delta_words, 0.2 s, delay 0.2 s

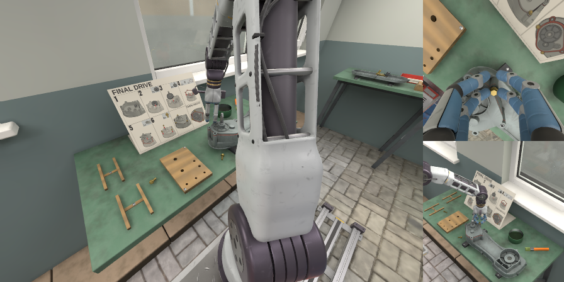R -1 365 604, -7 100 -5, 4 5 100, 9, tips 18 -13 146, 18 13 147, -18 14 147, -18 -14 147. Base. Head -39 40. Camera 490, 0 64 77, 100 0 0

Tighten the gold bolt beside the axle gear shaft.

R right 2 down 1 away 8 tipaway 1 cw 26 tipright 1 close 9t500513494i500481491m500479490r500521490 B500500500
